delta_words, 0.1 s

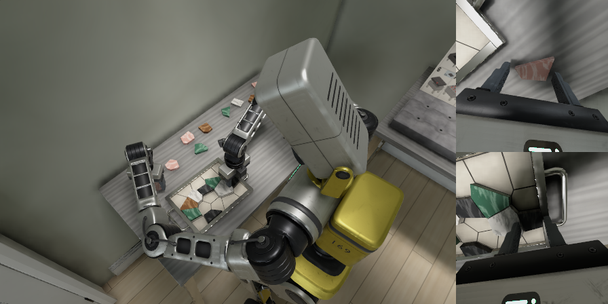R 24 927 530, 0 100 0, 72 0 70, 44. L -279 934 509, 0 100 0, -99 0 10, 78. Base. Camera 1766, 0 82 58, 100 0 0

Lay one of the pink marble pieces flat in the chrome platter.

R right 0 open 8 L down 10 away 1 tipaway 0
